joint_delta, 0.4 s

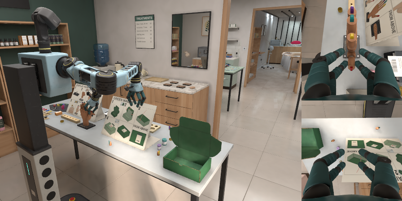R joints 127 104 -125 122 -97 95 110, 340 -431 1115, 0 0 -100, 0 100 0, 31, tips 19 -24 131, 19 24 131, -19 24 131, -19 -24 131. L joints 83 -1 -123 86 -96 92 90, 375 82 954, 1 58 -82, 100 -1 1, 32, tips 19 24 131, 19 -24 131, -19 -17 134, -19 15 134. Torso joints 862. Base. Camera -571 -1219 1515, 76 57 -30, 59 -80 -1

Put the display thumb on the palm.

R500500500500500500500501t500500500i500500499m500500499r500500499 L490507488497488487498500t500500500m500514496r500487496 B500500500
